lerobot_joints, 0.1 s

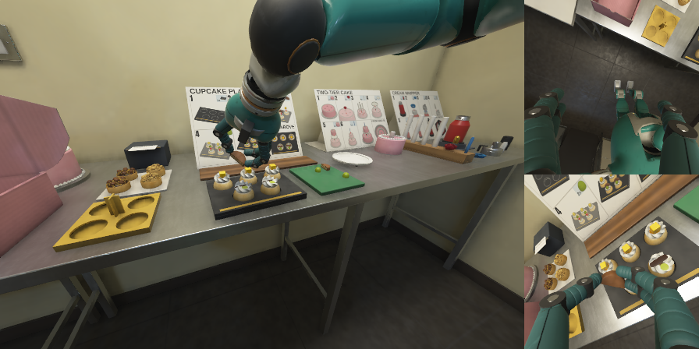R joints 77 73 -75 134 35 -84 -132, 488 -250 124, 69 -17 -71, -61 -66 -43, 25, tips 0 -22 145, 12 14 144, -12 25 147. L joints 117 73 -60 101 -58 115 -25, 383 215 412, -1 -1 -100, 0 -100 1, 126, tips 0 75 145, 12 -74 147, -12 -74 147. Torso joints 469. Base. Head -39 24. Camera 179 -59 233, 71 -58 -41, -63 -77 0
{"right_j1.pos": 76.7, "right_j2.pos": 73.4, "right_j3.pos": -74.6, "right_j4.pos": 134.4, "right_j5.pos": 34.7, "right_j6.pos": -84.3, "right_j7.pos": -132.2, "right_grip.pos": 20, "right_thumb_x.pos": 0.0, "right_thumb_y.pos": -22.3, "right_thumb_z.pos": 145.0, "right_index_x.pos": 11.5, "right_index_y.pos": 14.0, "right_index_z.pos": 143.6, "right_middle_x.pos": -11.5, "right_middle_y.pos": 25.4, "right_middle_z.pos": 146.9, "left_j1.pos": 117.4, "left_j2.pos": 72.8, "left_j3.pos": -59.7, "left_j4.pos": 100.9, "left_j5.pos": -58.4, "left_j6.pos": 114.9, "left_j7.pos": -25.5, "left_grip.pos": 100, "left_thumb_x.pos": 0.0, "left_thumb_y.pos": 75.1, "left_thumb_z.pos": 145.4, "left_index_x.pos": 11.5, "left_index_y.pos": -74.1, "left_index_z.pos": 146.5, "left_middle_x.pos": -11.5, "left_middle_y.pos": -74.1, "left_middle_z.pos": 146.5, "t1.pos": 469.1, "forward.pos": 0.0, "left.pos": 0.0, "turn_left.pos": 0.0, "pan.pos": -39.4, "tilt.pos": 24.1}

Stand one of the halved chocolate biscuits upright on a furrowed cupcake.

{"right_j1.pos": 75.4, "right_j2.pos": 72.2, "right_j3.pos": -78.8, "right_j4.pos": 134.4, "right_j5.pos": 23.8, "right_j6.pos": -85.1, "right_j7.pos": -136.0, "right_grip.pos": 8, "right_thumb_x.pos": 0.0, "right_thumb_y.pos": -13.3, "right_thumb_z.pos": 142.4, "right_index_x.pos": 11.5, "right_index_y.pos": 14.1, "right_index_z.pos": 143.6, "right_middle_x.pos": -11.5, "right_middle_y.pos": 11.5, "right_middle_z.pos": 142.8, "left_j1.pos": 117.5, "left_j2.pos": 72.7, "left_j3.pos": -59.7, "left_j4.pos": 100.8, "left_j5.pos": -58.5, "left_j6.pos": 114.9, "left_j7.pos": -25.5, "left_grip.pos": 100, "left_thumb_x.pos": 0.0, "left_thumb_y.pos": 75.1, "left_thumb_z.pos": 145.4, "left_index_x.pos": 11.5, "left_index_y.pos": -74.1, "left_index_z.pos": 146.5, "left_middle_x.pos": -11.5, "left_middle_y.pos": -74.1, "left_middle_z.pos": 146.5, "t1.pos": 469.1, "forward.pos": -0.2, "left.pos": 0.1, "turn_left.pos": 0.0, "pan.pos": -39.3, "tilt.pos": 24.0}
